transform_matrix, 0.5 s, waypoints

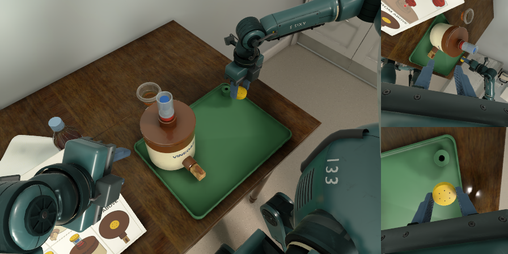R 464 -174 80, 0 -1 -100, 0 -100 1, 44. L 359 272 303, 33 -55 -77, 38 -66 64, 40. Base. Camera 123 305 707, 44 -36 -82, -65 -76 -2
right matrix: 1.000 0.000 0.000 0.464 0.000 -1.000 -0.006 -0.174 0.000 0.006 -1.000 0.080; gripper: 0.044
left matrix: 0.861 0.384 0.334 0.359 0.509 -0.664 -0.548 0.272 0.011 0.641 -0.767 0.303; gripper: 0.040
base: 0.000 0.000 0.000

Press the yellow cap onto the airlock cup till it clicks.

right matrix: 1.000 0.001 -0.005 0.470 0.001 -1.000 0.001 -0.046 -0.005 -0.001 -1.000 0.220; gripper: 0.034
